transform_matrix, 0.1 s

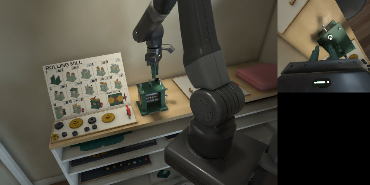R 458 -164 177, 0 0 -100, -41 91 0, 31. Camera -110 457 629, 63 -55 -55, -70 -71 -9
matrix: -0.912 -0.411 0.003 0.458 -0.411 0.912 0.001 -0.164 -0.003 0.000 -1.000 0.177; gripper: 0.031

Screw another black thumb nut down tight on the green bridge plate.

matrix: -0.801 -0.599 0.002 0.466 -0.599 0.801 0.002 -0.129 -0.003 0.000 -1.000 0.204
